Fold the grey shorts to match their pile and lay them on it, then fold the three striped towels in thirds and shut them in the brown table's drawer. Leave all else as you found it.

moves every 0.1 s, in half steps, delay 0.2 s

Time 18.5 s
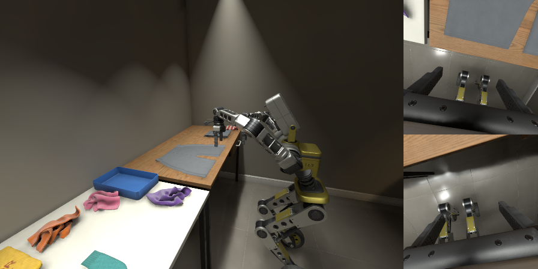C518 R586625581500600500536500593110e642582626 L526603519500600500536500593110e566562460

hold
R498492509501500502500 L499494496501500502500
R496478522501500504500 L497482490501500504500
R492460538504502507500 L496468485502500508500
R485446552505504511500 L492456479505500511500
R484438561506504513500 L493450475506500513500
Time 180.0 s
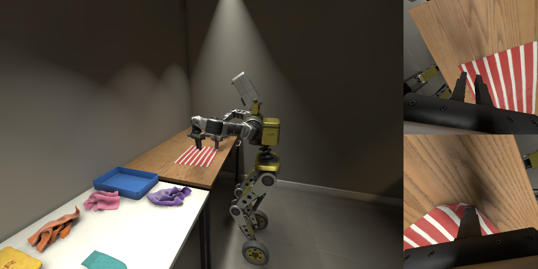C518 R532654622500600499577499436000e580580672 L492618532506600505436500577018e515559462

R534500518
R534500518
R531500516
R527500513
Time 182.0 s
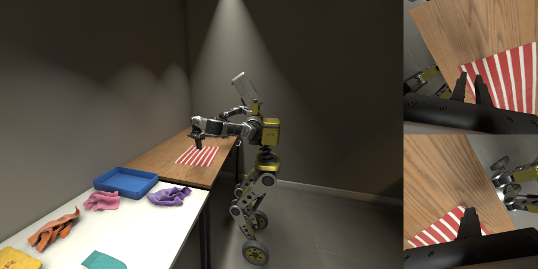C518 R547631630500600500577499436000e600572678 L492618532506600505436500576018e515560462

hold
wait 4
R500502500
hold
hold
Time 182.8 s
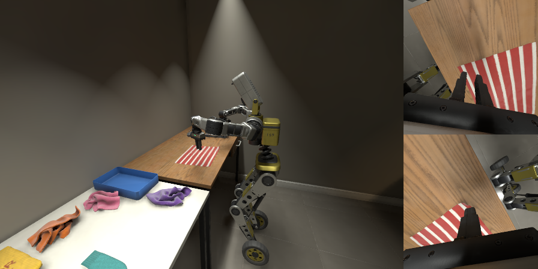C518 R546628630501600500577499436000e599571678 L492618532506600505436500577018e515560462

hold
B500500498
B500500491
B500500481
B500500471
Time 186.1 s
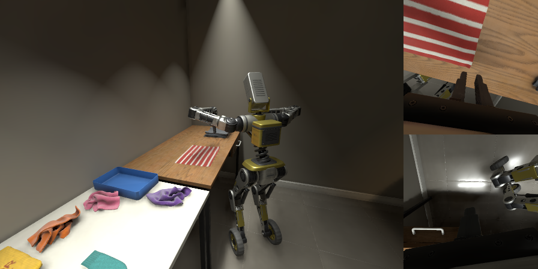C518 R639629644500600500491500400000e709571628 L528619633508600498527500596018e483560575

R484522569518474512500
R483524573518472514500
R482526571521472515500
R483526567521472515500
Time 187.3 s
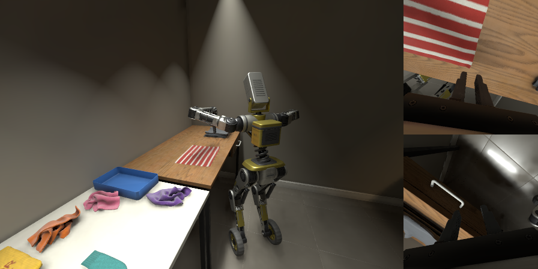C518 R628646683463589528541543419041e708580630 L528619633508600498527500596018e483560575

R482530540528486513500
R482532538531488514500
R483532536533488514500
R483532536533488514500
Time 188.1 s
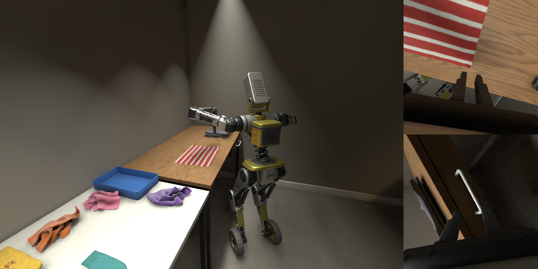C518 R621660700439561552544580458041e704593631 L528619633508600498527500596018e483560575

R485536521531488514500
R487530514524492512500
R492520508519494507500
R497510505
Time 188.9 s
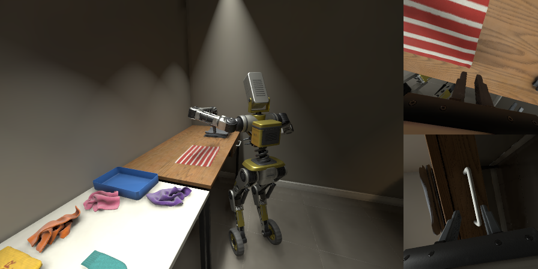C518 R616670706427536558536593488041e697612628 L528619633508600498527500596018e483560575

R489508507
R483514513
R478518518
R477518521
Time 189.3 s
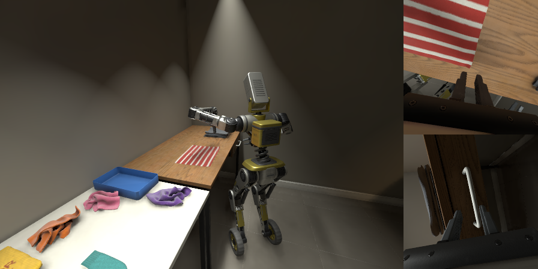C518 R615671707427536558535593488035e696613628 L528619633508600498527500596018e483560575

R476516519
R478516518
R476514519
R474514520
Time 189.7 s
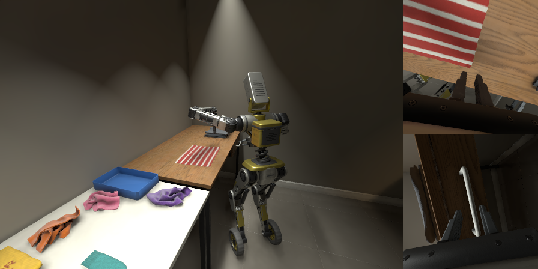C518 R609676712427536558535593488035e686615633 L528619633508600498527500596018e483560575

R474514520
R480510516
R485504513
R493502506
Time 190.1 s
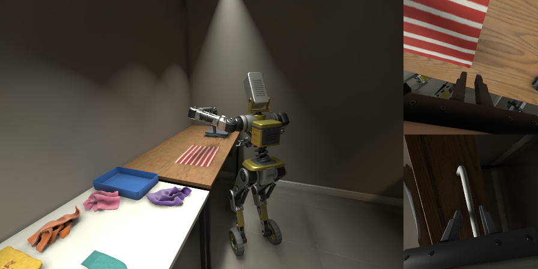C518 R604678715427536558535593488035e680616635 L528619633508600498527500596018e483560575

hold
hold
R500500500500500500465
hold
hold
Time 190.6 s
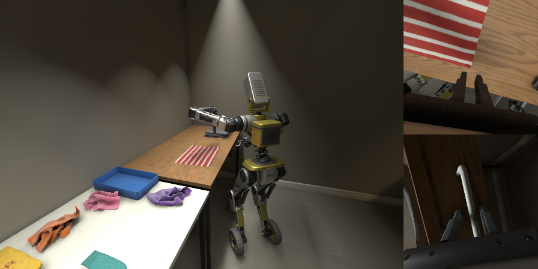C518 R603678717427536558535593488035e676616636 L528619633508600498527500596018e483560575

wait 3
R500494500
R504494499
R512494497
R519494495
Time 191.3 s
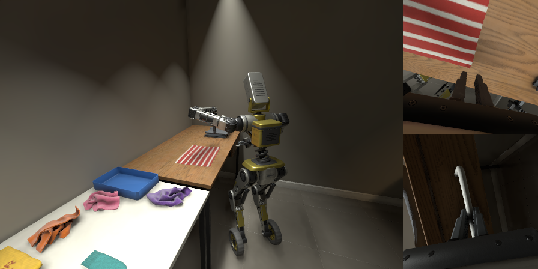C518 R603679716427536558536592487012e676617636 L528619633508600498527500596018e483560575

R530494490
R542494486
R553496483
R562500483502500499500
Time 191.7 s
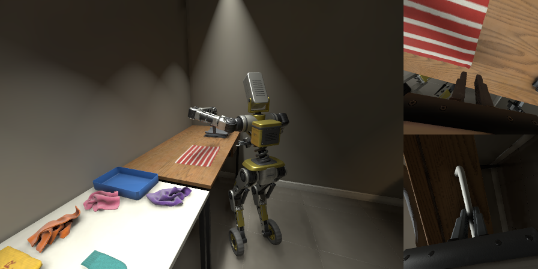C518 R605679715426536558535593487012e679616636 L527619634508600498526500596018e483560575

R564502484502500501500
R562504485
R563504487
R565504486
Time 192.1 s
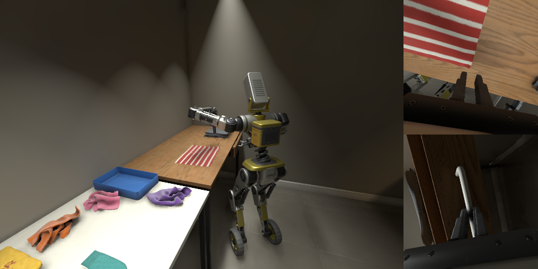C518 R613679712425534557534593488012e685615633 L528619633508600498527500596018e483560575

R565504486499502498500
R565506486
R565506488
R567506488
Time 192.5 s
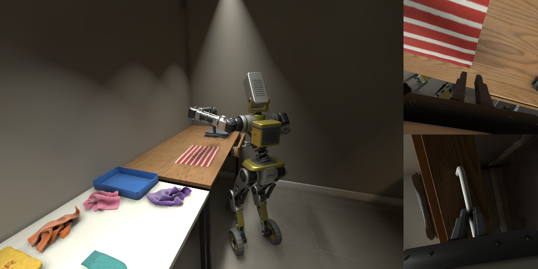C518 R623679709425533557533594488012e694613630 L528619633508600498527500596018e483560575

R567508488
R567508488
R568508490
R570508489501506496500
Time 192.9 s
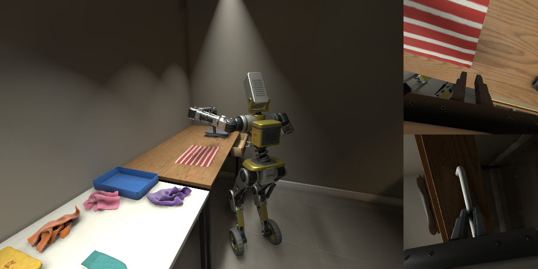C518 R631679706424533556532594489012e698612628 L528619633508600498527500596018e483560575

R570510489501508496500
R569510487
R565510488498508494500
R556510493
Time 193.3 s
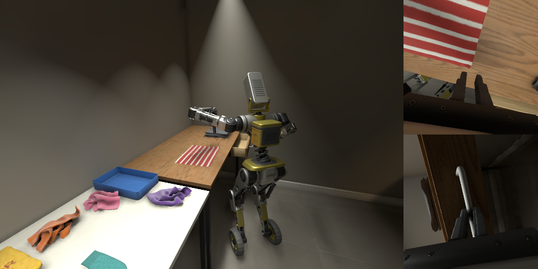C518 R641678702425532557532594489012e704609624 L528619633508600498527500596018e483560575

R545510496
hold
hold
hold
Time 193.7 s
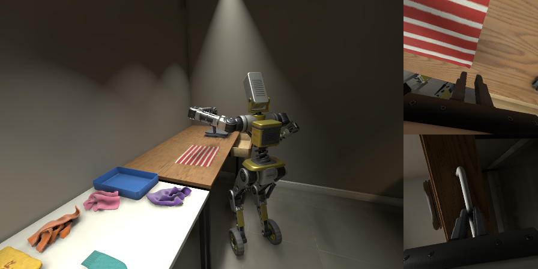C518 R647679700425533558532594488012e707608622 L528619633508600498527500596018e483560575

R527510501
R531510500
R535510499498508494500
R536510496498510494500
R536510496
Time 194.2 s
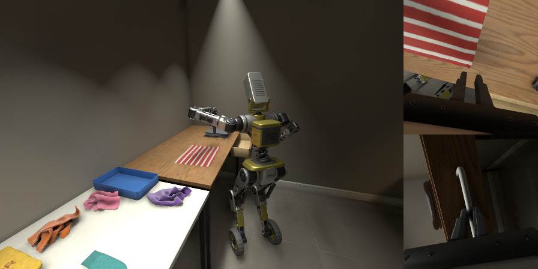C518 R648679700425533558532594488012e707608622 L527619633508600498527500596018e483560575

R534510497
R534510497
R536510494
R536510494
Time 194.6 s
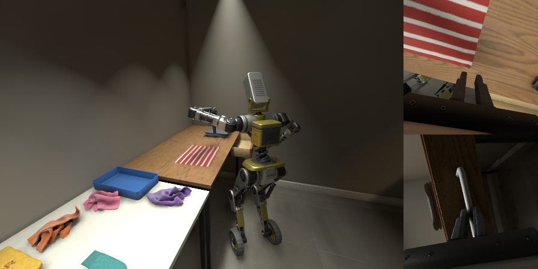C518 R650678699427533560533594488012e708608620 L528619633508600498527500596018e483560575

R534508495
R534508495
R533508493
R533508493497504497500
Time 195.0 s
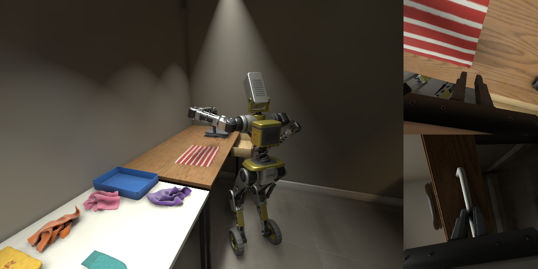C518 R653678698427533560533594488012e709607619 L528619633508600498527500596018e483560575

R531508493
R531508493
R533508493
R533508493
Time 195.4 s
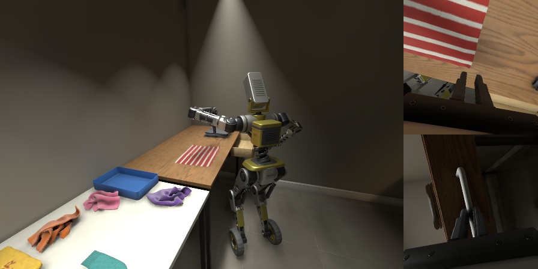C518 R655678697427533560533594488012e710606619 L528619633508600498527500596018e483560575

R533508493
R531508491497502497500
R531508491
R531508491
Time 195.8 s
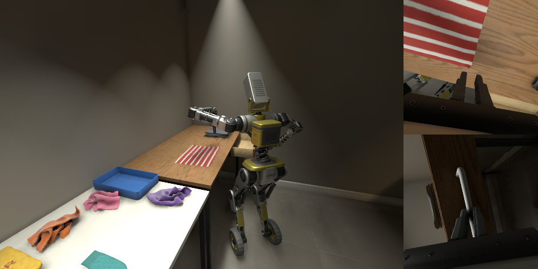C518 R657678696427533560533594488012e711606618 L528619633508600498527500596018e483560575

R533508491
R533508491
R533508491
R531508491
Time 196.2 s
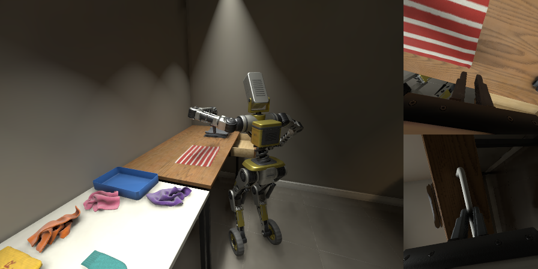C518 R660678695427533560533594488012e712605617 L528619633508600498527500596018e483560575

R531508491
R530508490
R532508489
R532508489
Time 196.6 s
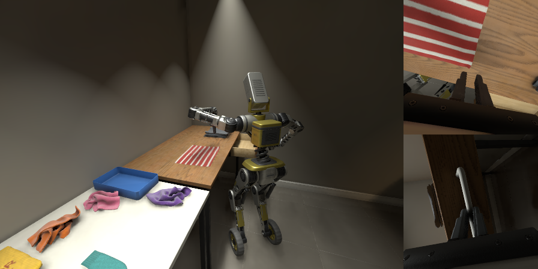C518 R662678694427533560533594488012e713605617 L528619633508600498527500596018e483560575

R530508490
R530508490
R530508490
R530508490
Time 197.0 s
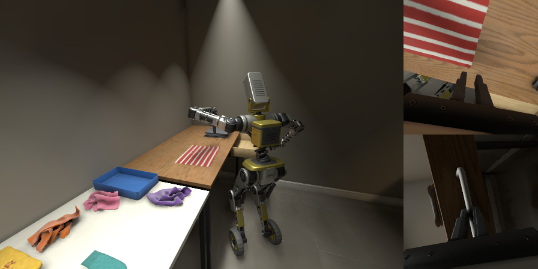C518 R665678694427533560533594488012e713604616 L528619633508600498527500596018e483560575

R530506488499502498500
R532506487
R530506488
R530506488
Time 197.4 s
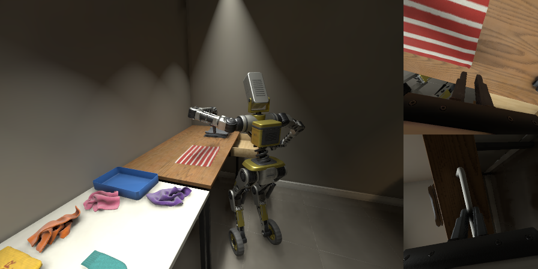C518 R667678693427533560532594488012e714604615 L528619633508600498527500596018e483560575

R528506488
R530506488
R530506488
R529506486
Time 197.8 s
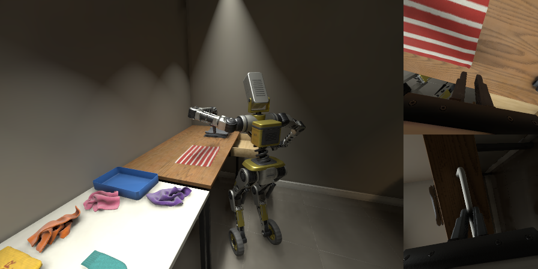C518 R669678692427532560532594488012e715604615 L528619633508600498527500596018e483560575

R527506486
R527506486
R529506486
R529506486
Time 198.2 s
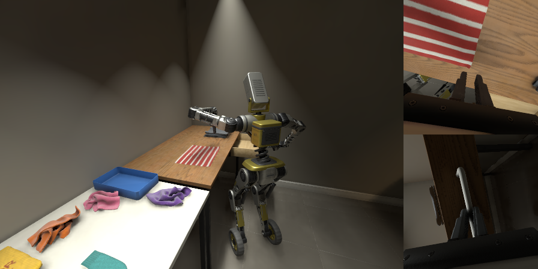C518 R672678691427532560532594489012e715603614 L528619633508600498527500596018e483560575

R529506486
R527506486
R527506486
R529506484
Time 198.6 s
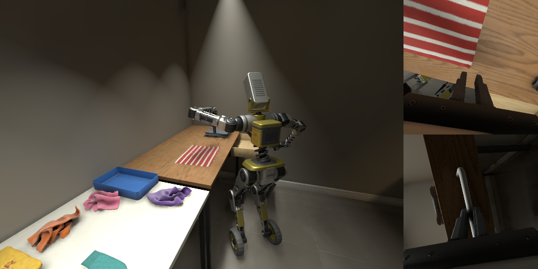C518 R674678690427532560532594489012e716603613 L528619633508600498527500596018e483560575

R529506484
R527506484
R527506484497500497500
R527506484
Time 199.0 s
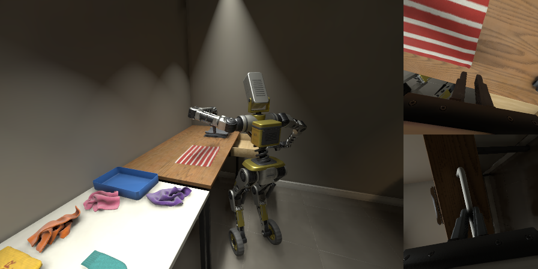C518 R676678689427532560532594489012e716603613 L528619633508600498527500596018e483560575

R529506484
R527506484
R527506484
R527506484
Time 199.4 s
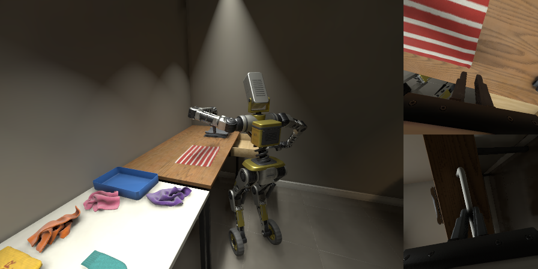C518 R679678688427532560532594488012e717603612 L528619633508600498527500596018e483560575

R529506484
R529506484
R529506484
R526506482
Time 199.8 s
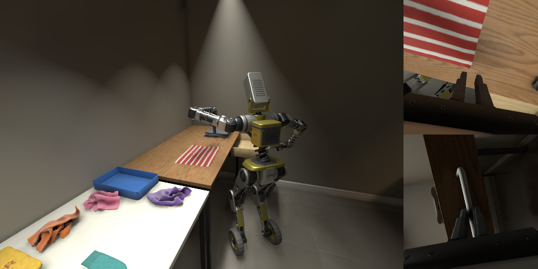C518 R681678688427532560532594488012e717603612 L528619633508600498527500596018e483560575

R527506484498498499500
R527506484
R529506484
R528506482
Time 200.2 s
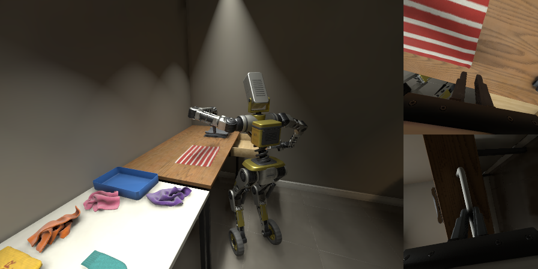C518 R683678687426532559532594489012e717603612 L528619633508600498527500596018e483560575

R528506482499500496500
R526506482
R527506484499498496500
R525506485
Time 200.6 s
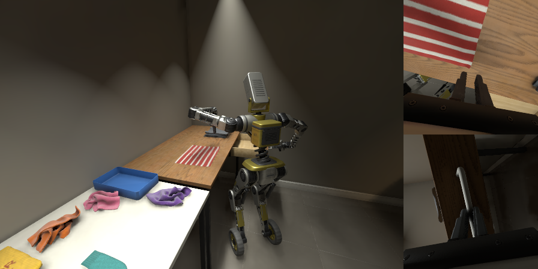C518 R686678686426532559531594489012e717603611 L528619633508600498527500596018e483560575

hold
hold
hold
R500500500500500500500
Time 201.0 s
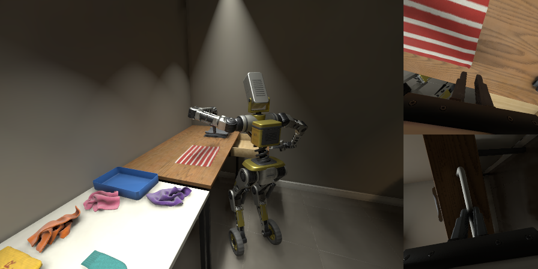C518 R687678685425532559531594489012e717603611 L528619633508600498527500596018e483560575

hold
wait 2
R502500499500500500527
hold
hold
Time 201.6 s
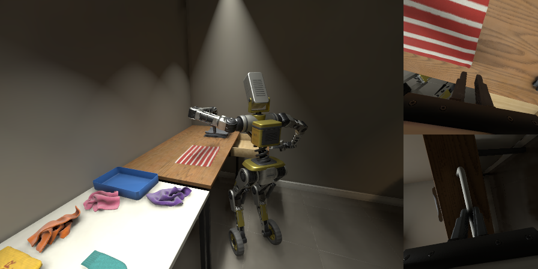C518 R687678685425532559531594489012e717603611 L528619633508600498527500596018e483560575

hold
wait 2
R526500480499500496500
R550496461
R554480454496498495500
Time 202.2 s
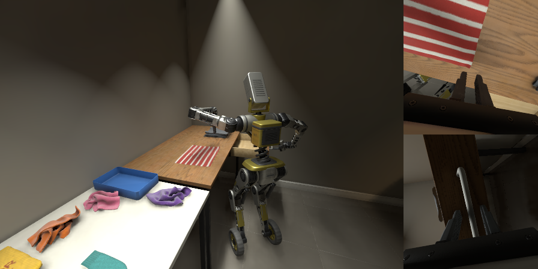C518 R687678685425531559531594489039e717603611 L528619633508600498527500596018e483560575

R542464455493498491500
R527438461492498486500
R513424465491498482500
R506436478491498484500
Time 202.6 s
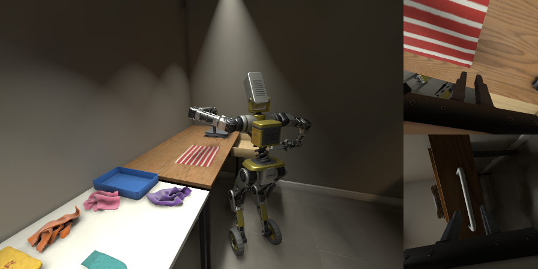C518 R698674676427537557536592487039e723595606 L528619633508600498527500596018e483560575

R501456487492498488500
R500468492493500491500
R502468491495500491500e503464481
R500464492495500489500e499450488
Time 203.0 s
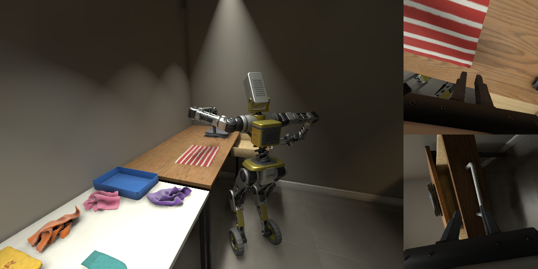C518 R699661671431549554547586481039e728579595 L528619633508600498527500596018e483560575

R495458495497502480500e495434491
R485452498496504472500e489420491
R478448504498506469500e482414497
R472454506498508471500e474418509
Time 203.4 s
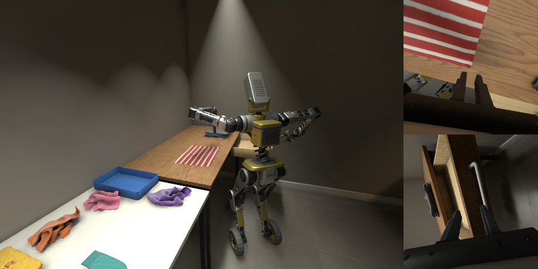C518 R699652669440560553558578477039e728563591 L528619633508600498527500596018e483560575

R467458509498506471500e466418518
R465460510496506470500e456420527
R463460510496508470500e448422529
R465462508498506469500e440424531
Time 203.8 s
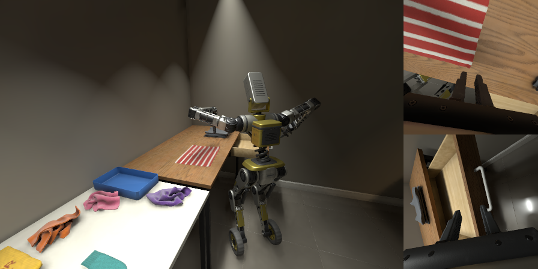C518 R692642671458573554573563472039e720545595 L528619633508600498527500596018e483560575

R466462505498502469500
R468464505496500470500
R470466504496500470500
R471468506499500473500e421448522
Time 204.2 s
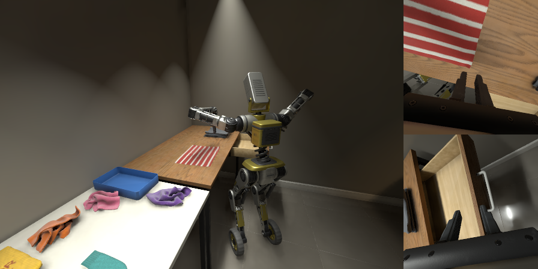C518 R686634672476581553583546468039e710532600 L528618633508600498527500596018e483560575

R478474510502500479500e466478503
R484482502498500484500e508500490
R486488495494500487500e510502491
R484488496495500489500e494494500
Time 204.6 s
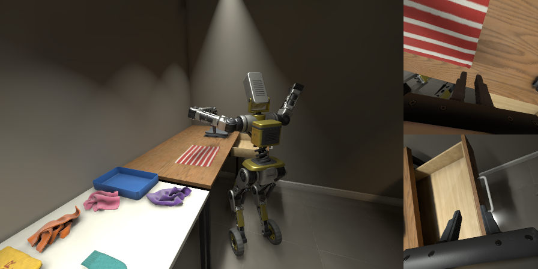C518 R679627674493585552590527467039e695522605 L528619633508600498527500596018e483560575

R479482500495500483500e475486507
R469474502495498474500e472486510
R461466500495498474500e480492510
R456462498492500477500e488498510
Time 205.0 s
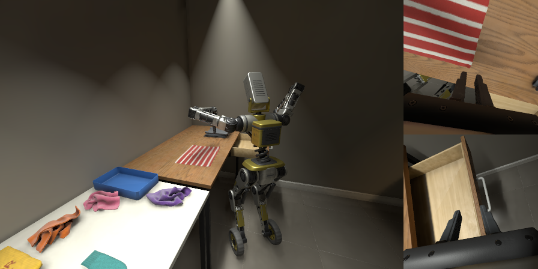C518 R676624673503587548593516466039e694520605 L528618633508600498527500596018e483560575

R450462493484500488500e505508509
R442462485477500500500e525522510
R435458476474500509500e537532513
R429456468472500512500e531536523
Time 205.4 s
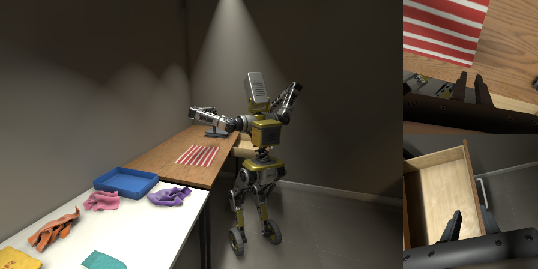C518 R664615672516590540594498467039e693522607 L528619633508600498527500596018e483560575

R423456463470500510500e517534533
R420454460470500510500e502530539
R429458461475500509500e493522535
R444466470481500505500e489514528
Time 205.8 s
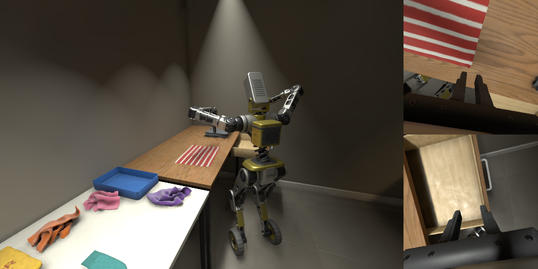C518 R648605665509598519594498467039e697528614 L528619633508600498527500596018e483560575

R466480482488500503500e491510519
R486492494
hold
hold
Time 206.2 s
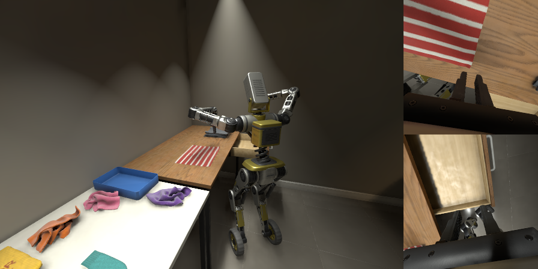C518 R638599660505600507595498467039e695531618 L528619633508600498527500596018e483560575

hold
hold
R505500503501500502500
R510496506501504502500
R516492506503506503500
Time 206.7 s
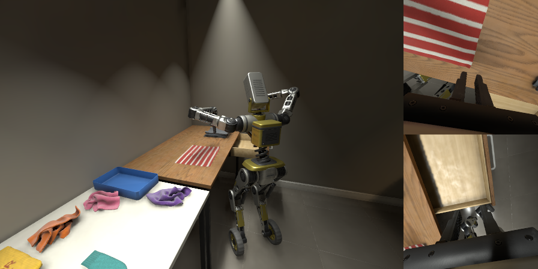C518 R638599660505600507595498467039e695530618 L528619633508600498527500596018e483560575

R523490508503508503500e518500483
R528488511504510505500e521500480
R533484514506512507500e527504476
R539484514507514509500e532508473
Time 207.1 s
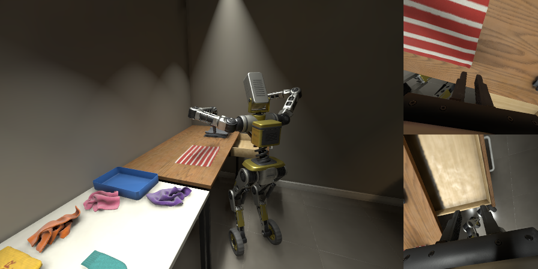C518 R642597661502600509593501463039e698531615 L528619633508600498527500596018e483560575

R543484513507516509500e535512470
R547486512505516511500e539518468
R549486511506516513500e542522465
R549488511506518515500e542528465
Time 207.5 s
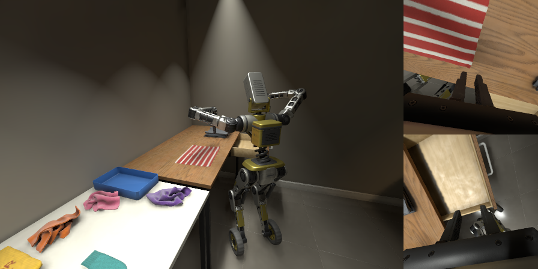C518 R652593664496599514587511452039e707534608 L528619633508600498527500596018e483560575

R548492508505518517500e542534465
R545496506505516519500e542540465
R541500505503516520500e543548467
R535506505502514522500e538554473
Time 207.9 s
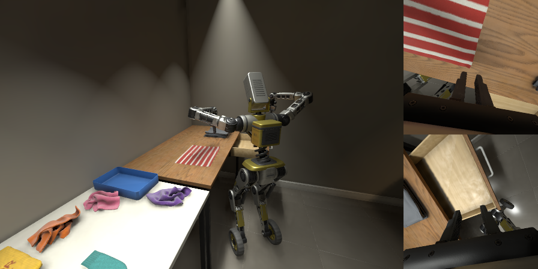C518 R661591666486597519579522443039e715539602 L528619633508600498527500596018e483560575

R527512507503512524500e535560478
R516516506503508524500e531566485
R504518505501506525500e525570493
R492520508501502527500
